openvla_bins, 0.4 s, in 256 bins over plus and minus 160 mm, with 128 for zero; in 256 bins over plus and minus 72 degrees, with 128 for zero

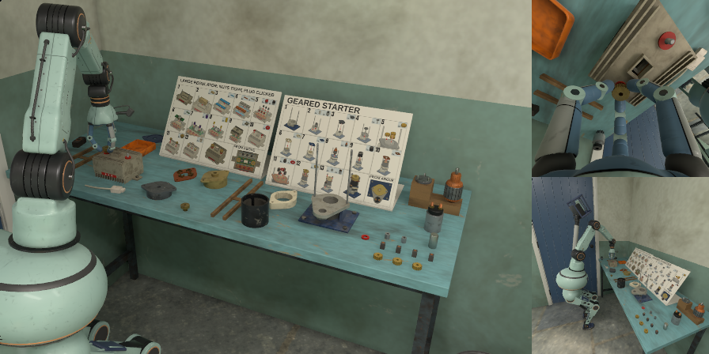R -535 -101 1755, -1 90 44, -26 42 -87, 23, tips 0 -19 147, 17 10 147, -18 10 148. Base. Camera 783, 1 -90 -44

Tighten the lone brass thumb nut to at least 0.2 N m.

128 127 128 128 137 133 9 128 138 122 115 120 119 142 120 119 128 128 128
